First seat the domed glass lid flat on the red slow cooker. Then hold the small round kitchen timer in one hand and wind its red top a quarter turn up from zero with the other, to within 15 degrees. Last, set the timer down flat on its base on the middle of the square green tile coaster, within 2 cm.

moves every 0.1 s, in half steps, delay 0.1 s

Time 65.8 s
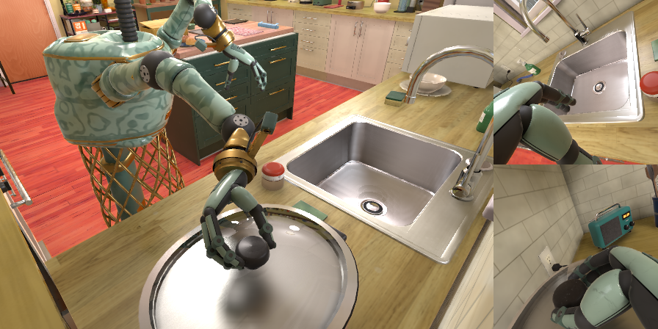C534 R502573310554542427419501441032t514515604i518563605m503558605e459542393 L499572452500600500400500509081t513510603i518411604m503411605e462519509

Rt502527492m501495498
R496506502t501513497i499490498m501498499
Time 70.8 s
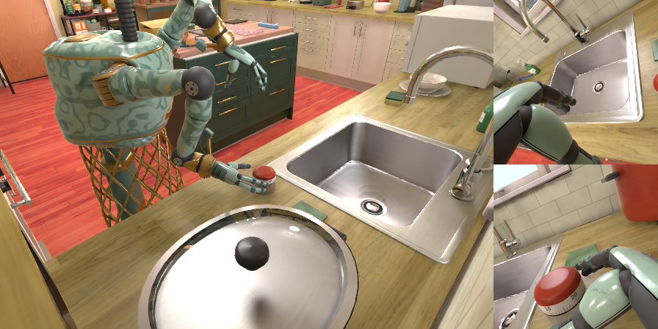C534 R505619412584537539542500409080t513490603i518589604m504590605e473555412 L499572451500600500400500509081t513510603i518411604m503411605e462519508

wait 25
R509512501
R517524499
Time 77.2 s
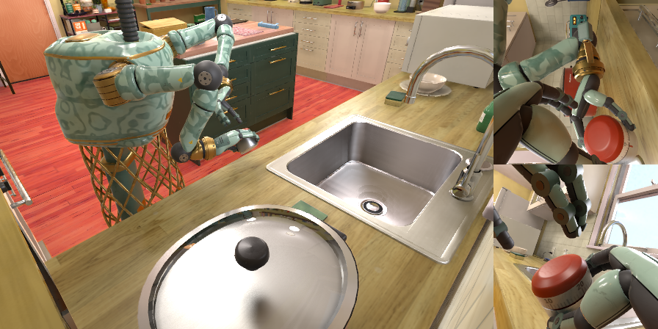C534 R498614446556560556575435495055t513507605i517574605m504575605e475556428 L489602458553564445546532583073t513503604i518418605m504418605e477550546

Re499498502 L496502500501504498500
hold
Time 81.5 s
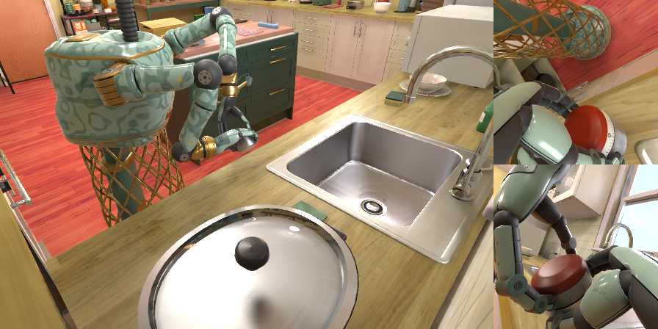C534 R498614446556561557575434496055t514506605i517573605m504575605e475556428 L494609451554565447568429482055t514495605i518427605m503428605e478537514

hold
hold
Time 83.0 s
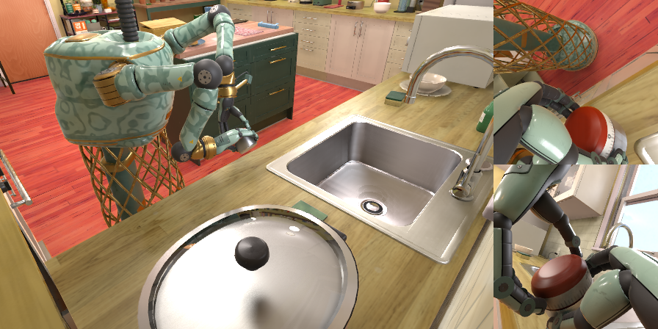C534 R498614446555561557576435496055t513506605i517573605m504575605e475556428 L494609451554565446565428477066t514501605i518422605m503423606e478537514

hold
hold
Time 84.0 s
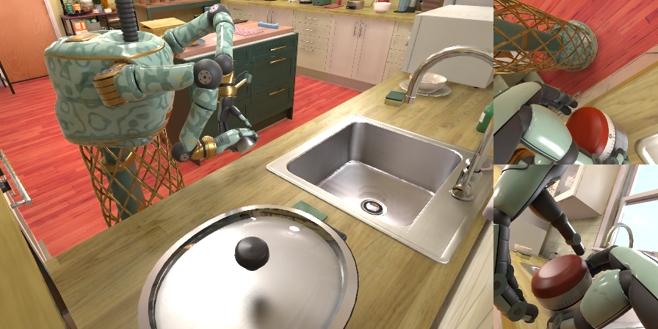C534 R498614446555561557576435496055t513506605i517573605m504575605e475556428 L492607453554565446565428477076t513505605i518416605m503416606e476534517

R517498466513510506500e494490442 L449454551
R528500444520514510500e488484422 L443454557
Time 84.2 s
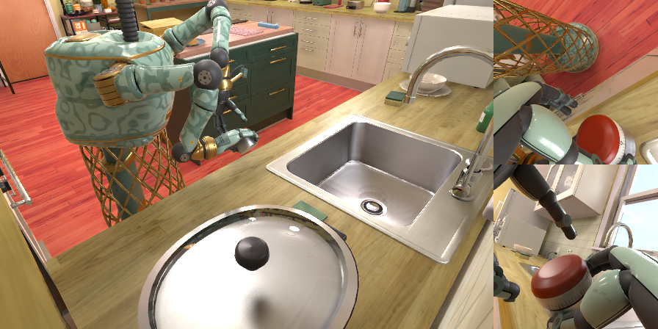C534 R499614444556560557576436493055t512506605i517573605m504575605e475555422 L488602458554565446565427477076t513505605i518416605m503416606e473529522

R535500430522516514500e482486427 L443460557
R539500423524516515500 L449468551
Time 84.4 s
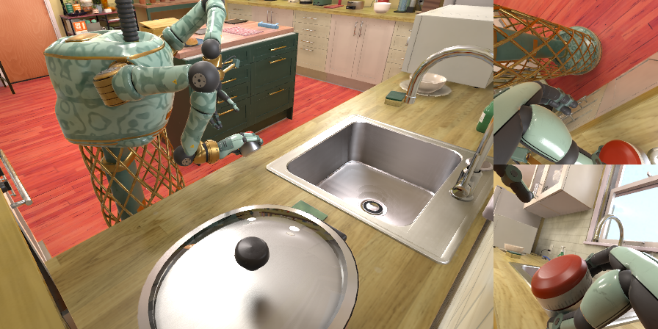C534 R503614437557558559578440483055t512506605i517573605m504575605e473553414 L482597464554565446565427477076t513505605i518416605m503416606e469525529

R541500424526518514500 L459474543
R542500425526520514500 L473484528e491500530
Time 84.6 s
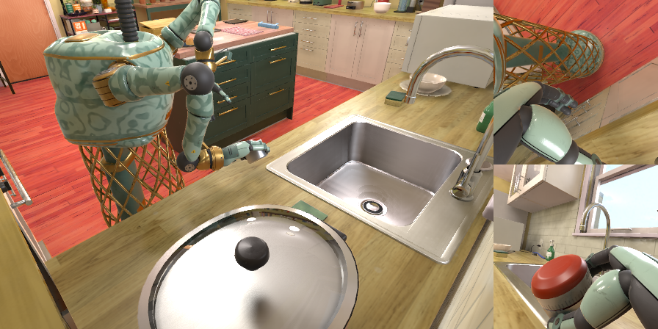C534 R508614428557555561580447473055t512506605i517574605m504575605e471552408 L476594469554565446564427477076t513505605i518416605m503416606e466523534

R541500424525520516500 L487494513e501506513
R541500424525520516500 Le506506501
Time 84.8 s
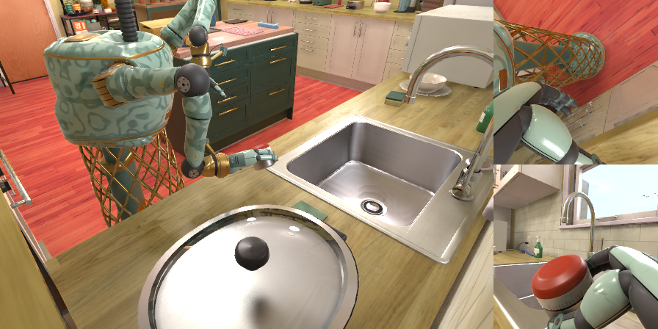C534 R513615420558552563581455462055t512506605i517574605m504575605e469552404 L474592471554565446565427477076t513505605i518416605m503416606e466523535

R541500424526520514500
R541500424526520514500t504531494
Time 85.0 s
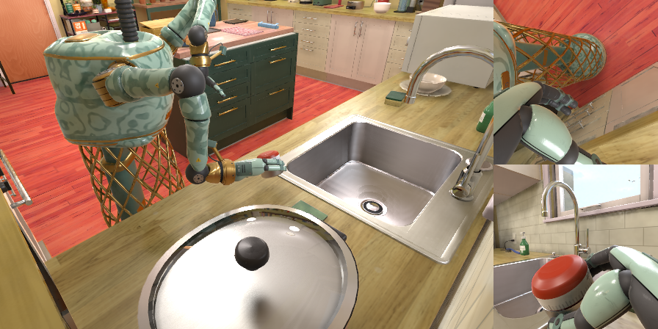C534 R518615411559549564580465452055t512507605i517574605m504575605e467552401 L474592471554565446565427477076t513505605i518416605m503416606e466523535

R540498426525518516500
R540498426525520516500
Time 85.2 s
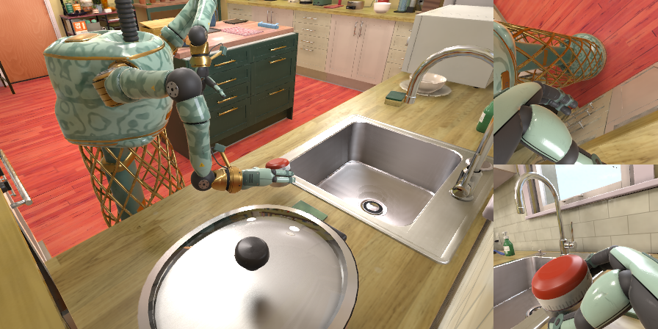C534 R523615402561546565579475444055t512507605i517574605m504575605e466553398 L474592471554565447565428477076t513505605i518416605m503416606e466523535

R541500427526520514500
R537506433523516512500
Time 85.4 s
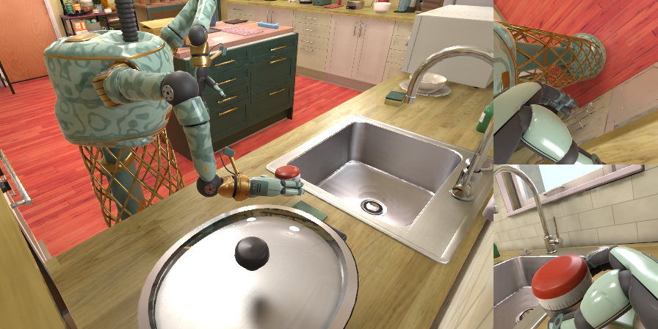C534 R527616394563543565576486436055t512507605i517574605m504575605e465555396 L474592471554565446565427477076t513505605i518416605m503416606e466523536

R531518444515514510500
R521524463508510505500
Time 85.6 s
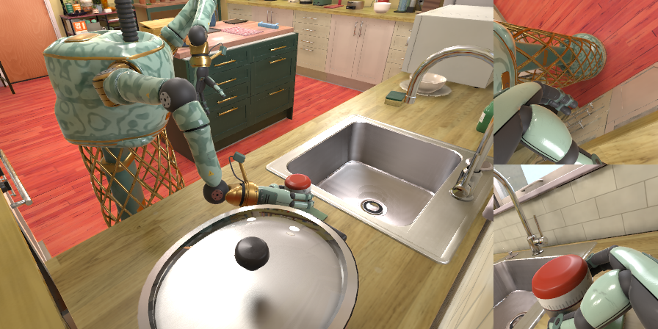C534 R532617386564541565573495432055t512507605i517574605m504575605e464559395 L474592471554565446565427477076t513505605i518416605m503416606e466523536

R507522488
R499518502t505531494m500490498
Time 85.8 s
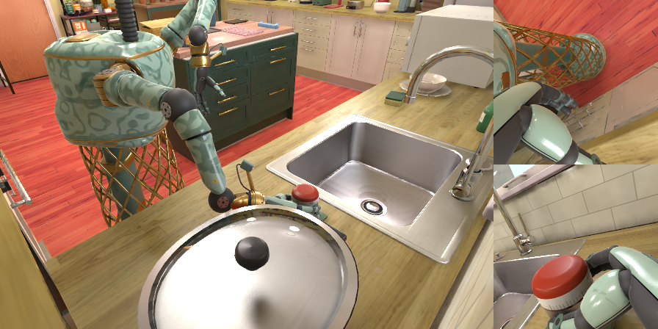C534 R534620382565540564571498429055t512507605i517574605m504575605e464563394 L474592471554565447565428477076t513505605i518416605m503416606e466523536

R496514507
R496508507
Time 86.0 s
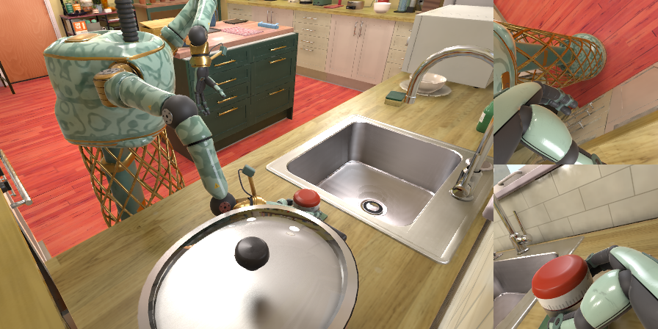C534 R534623382565540564571497429055t512507605i517574605m503575605e464565394 L474592471554565446565428477076t513505605i518416605m503416606e466523536

R497504505
hold
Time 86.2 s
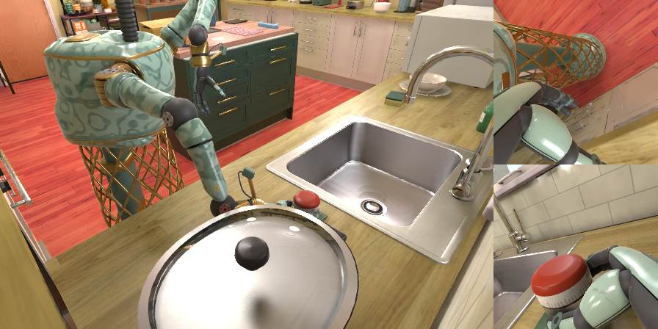C534 R534623382566540564571497429055t515507605i517574605m503575605e464566395 L474592471554565446565427477076t513505605i518416605m503416606e466523536

hold
hold
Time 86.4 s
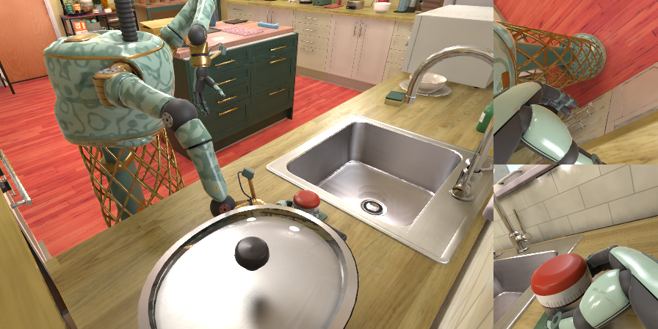C534 R534623382566540564571497429055t515507605i518574605m504575605e464567395 L474592471554565446565427477076t513505605i518416605m503416606e466523536

Rt501531494
hold
L501500503
hold
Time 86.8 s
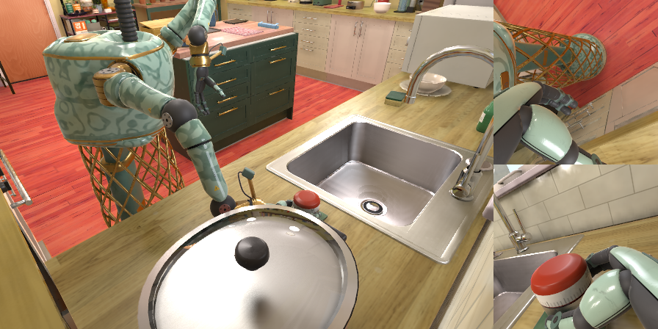C534 R534623382566540564571497429055t515507605i518574605m504575605e464567395 L474592471554565446565427477076t513505605i518416605m503416606e466523536

hold
Rt499531494
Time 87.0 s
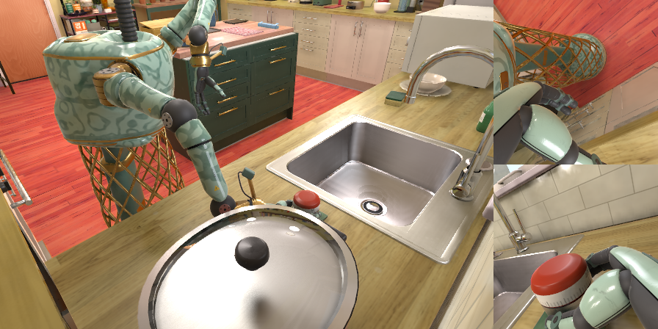C534 R534623382566540564571497429055t515506605i518574605m504575605e464567395 L474592471554565446565427477076t513505605i518416605m503416606e466523536

hold
Rt499524497i500485499m500493499
Rt500508500i500495500m500497500
Rt500499500i500501500m500501500 L499500502
Rt500498500i500502500m500502500
Rt500497500i500503500m500503500
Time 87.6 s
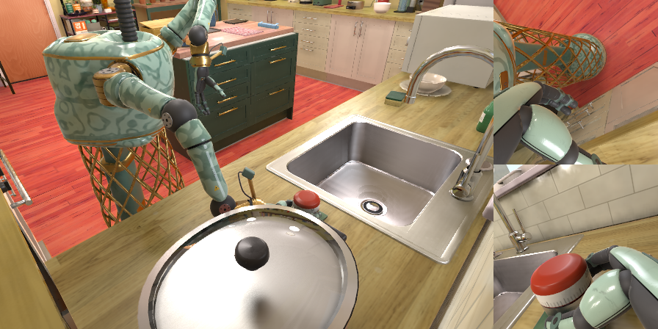C534 R534623382566540564571497429058t515505605i518575605m504576605e464567395 L475592471554565446565427477076t513505605i518416605m503416606e466523536

Rt500497500i500504500m500504500
Rt499487499i500511499m500511500
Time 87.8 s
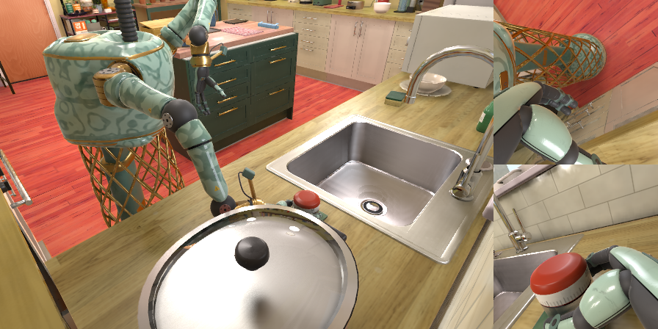C534 R534624382566540564571497429061t515503605i518577605m504578605e464567395 L475592471554565447565428477076t513505605i518416605m503416606e466523536

Rt499486498i500511499m500511500
Rt498489498
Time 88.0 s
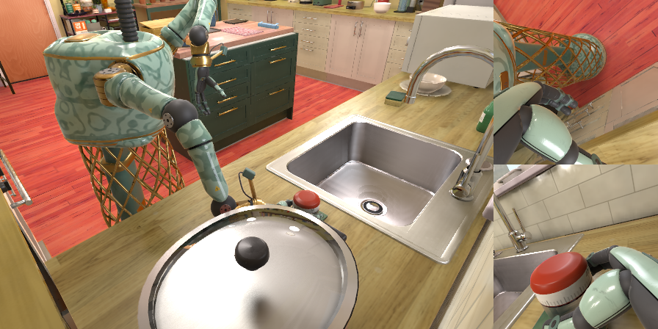C534 R534624382566540564571497429075t515496605i518584605m504584605e464567395 L475592471554565447565428477076t513505605i518416605m503416606e466523536

Rt499496499
Rt499499500i500501500
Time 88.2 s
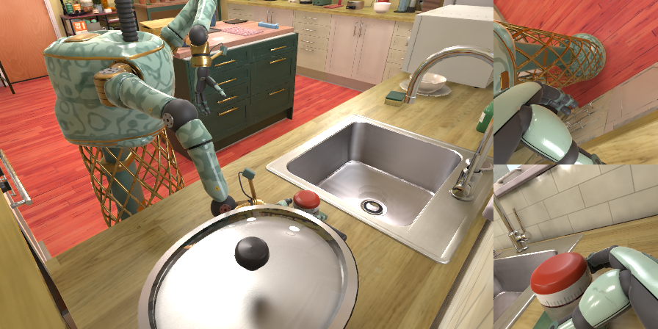C534 R534624382566540564571497429080t513489603i518589604m504589605e464567395 L475592471554565446565427477076t513505605i518416605m503416606e466523536

Rm500501500
hold
hold
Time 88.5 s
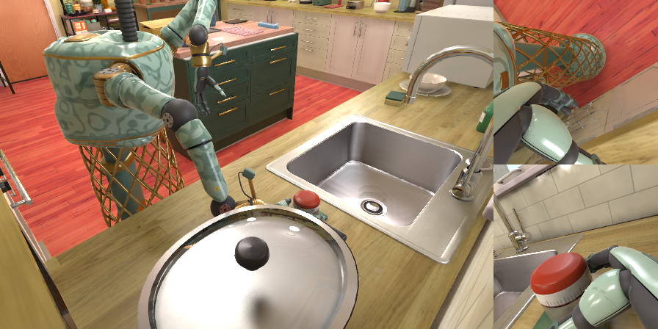C534 R534624382566540564571497429080t513489603i518589604m504590605e464567395 L475592471554565446565428477076t513505605i518416605m503416606e466523536

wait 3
R498496503
R493494500
R478486486
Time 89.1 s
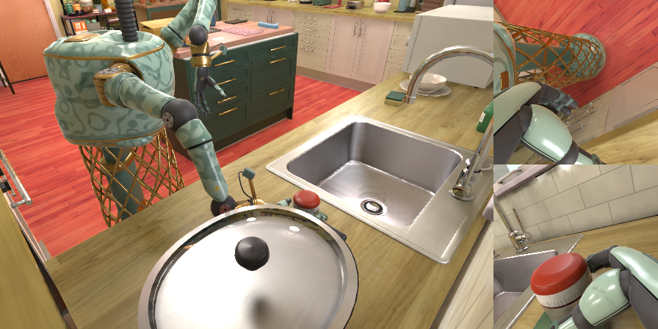C534 R534623382566540564571497429080t513489603i518589604m504590605e464566395 L475592471554565446565428477076t513505605i518416605m503416606e466523536

R461472468
R453454459
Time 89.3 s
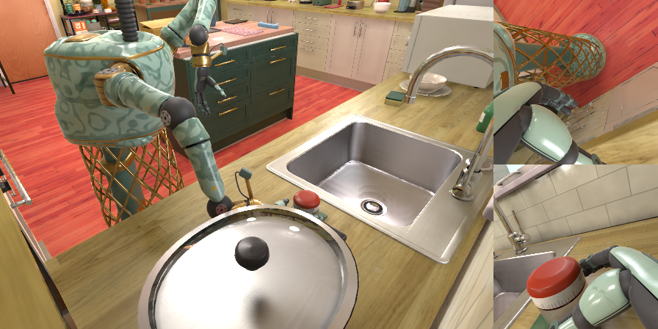C534 R530621378566540564571497429080t513489603i518589604m504590605e463563392 L475592471554565446565428477076t513505605i518416605m503416606e466523536

R453442461
R461446471
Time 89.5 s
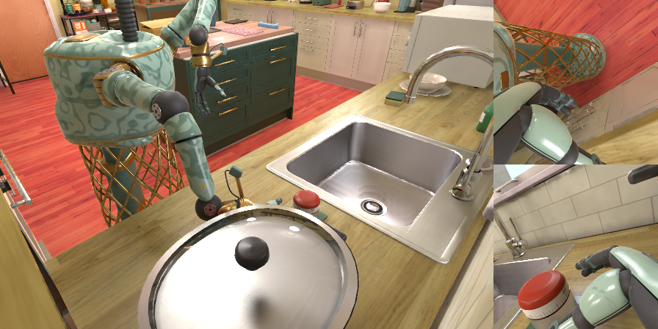C534 R525614374566540564570497429080t513489603i518589604m504590605e460557389 L475592471554565446565427477076t513505605i518416605m503416606e466523536

R474456481
R486474492
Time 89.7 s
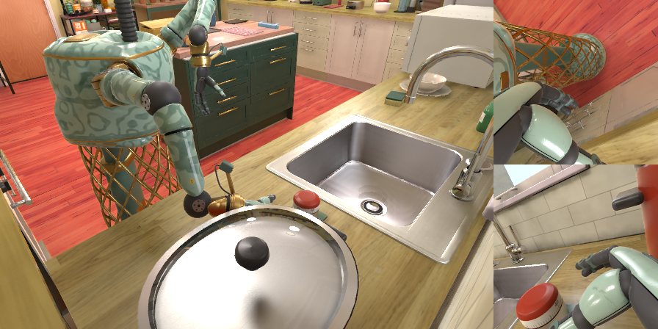C534 R522610371566540564570497429080t513489603i518589604m504590605e458553388 L474592471554565446565427477076t513505605i518416605m503416606e466523536

hold
hold
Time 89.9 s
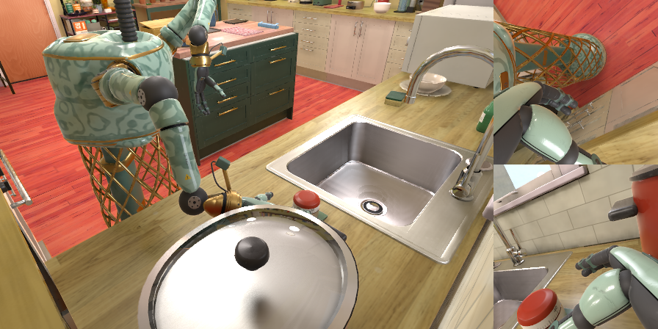C534 R521609370566540564571497429080t513489603i518589604m504590605e457552388 L475592471554565446565427477076t513505605i518416605m503416606e466523536

hold
hold
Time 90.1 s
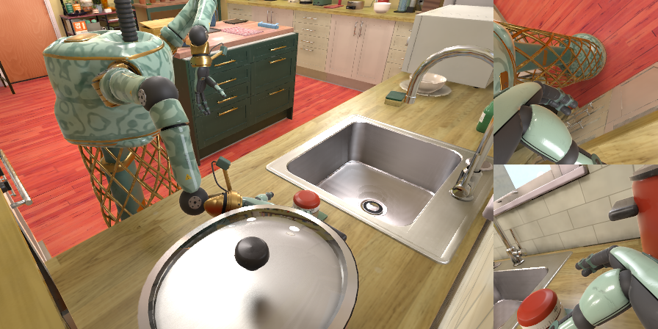C534 R522609370566540564571497429080t513489603i518589604m504590605e457552388 L475592471554565446565428477076t513505605i518416605m503416606e466523536

hold
R497496505
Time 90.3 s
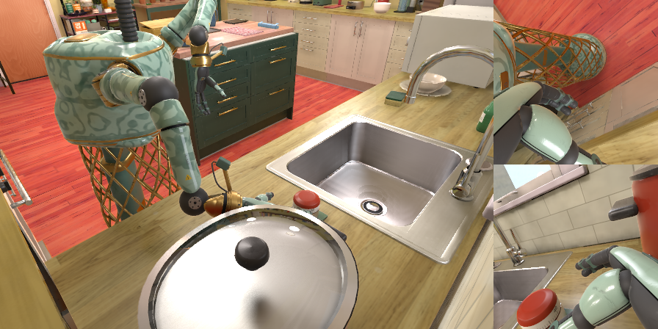C534 R522609370566540564571497429080t513489603i518589604m504590605e457552388 L475592471554565447565428477076t513505605i518416605m503416606e466523536

hold
hold
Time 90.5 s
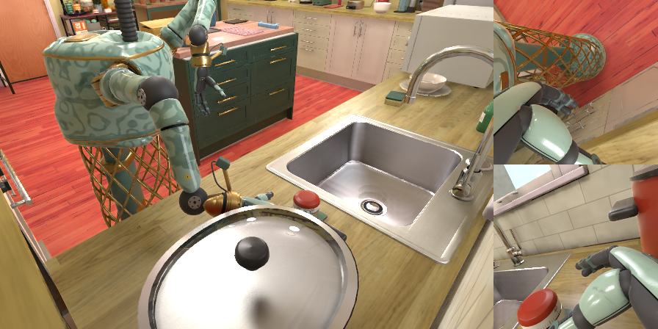C534 R522608371566540564571497429080t513489603i518589604m504590605e457552388 L475592471554565446565427477076t513505605i518416605m503416606e466523536

hold
hold
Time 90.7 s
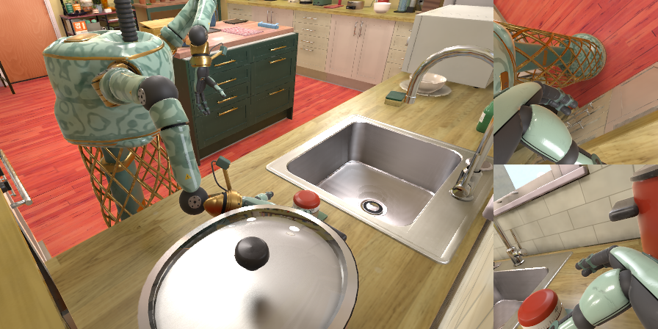C534 R522608371566540564571497429080t513489603i518589604m504590605e457552388 L475592471554565446565427477076t513505605i518416605m503416606e466523536

hold
hold
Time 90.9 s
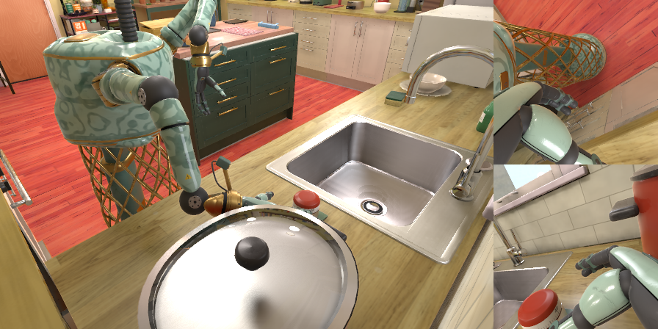C534 R522608371566540564571497429080t513489603i518589604m504590605e457552388 L475592471554565446565428477076t513505605i518416605m503416606e466523536

hold
hold
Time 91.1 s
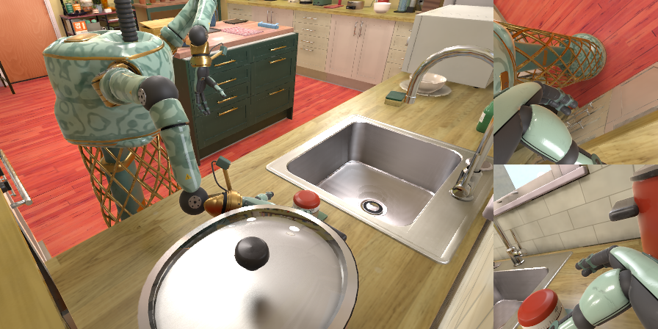C534 R522608371566540564571497429080t513489603i518589604m504590605e457552388 L475592471554565446565428477076t513505605i518416605m503416606e466523536

hold
hold
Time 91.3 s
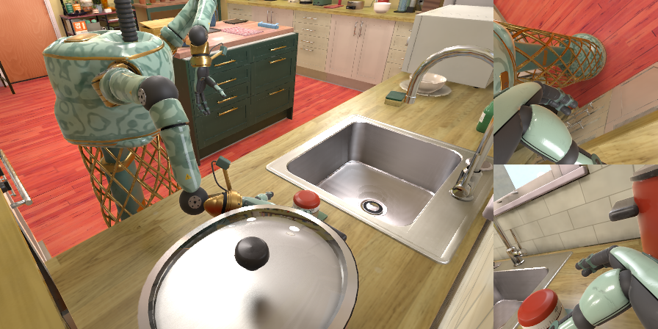C534 R522608371566540564571497429080t513489603i518589604m504590605e457552388 L475592471554565446565428477076t513505605i518416605m503416606e466523536

done
